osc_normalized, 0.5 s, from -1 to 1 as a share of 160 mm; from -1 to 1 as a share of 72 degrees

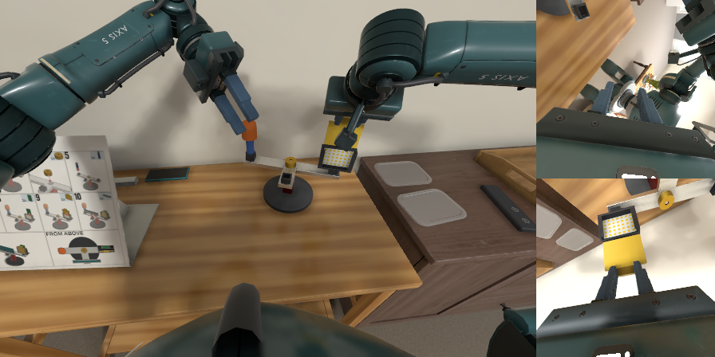R 497 -214 279, 64 -22 -73, 33 94 0, 29. L 444 1 317, -58 -47 -67, -51 -43 74, 42. Base. Head -6 43. Camera 112 -8 489, 73 -7 -68, -10 -100 0

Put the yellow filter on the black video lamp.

[0.007, -0.007, -0.077, -0.008, 0.000, -0.006, 0.98, 0.000, 0.000, 0.000, 0.000, 0.000, 0.000, 0.23, 0.000, 0.000, 0.000, 0.000, 0.000]
